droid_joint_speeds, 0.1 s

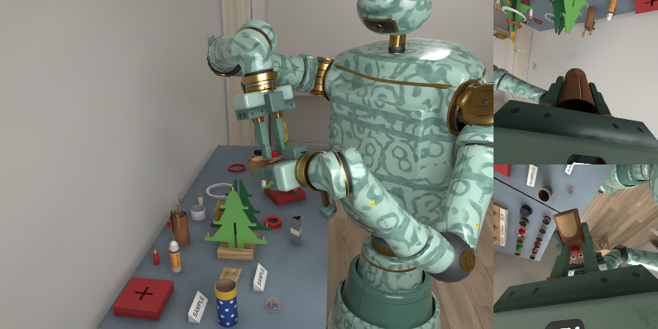R joints 113 15 -82 87 142 -105 21, 466 25 1160, 1 28 -96, -100 4 0, 24. L joints 47 14 -18 107 120 -101 -4, 469 13 1117, -1 -95 -30, 100 -1 0, 45. Torso joints 323. Base. Camera 965 653 1484, -52 -75 -40, -81 58 -4

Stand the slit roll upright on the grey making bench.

[0.25, 0.06, 0.04, -0.12, 0.35, -0.23, 0.01, 0.78, 0.00, 0.00, 0.00, 0.01, 0.00, 0.00, 0.01, 0.61, 0.000, 0.000, 0.000, 0.00]
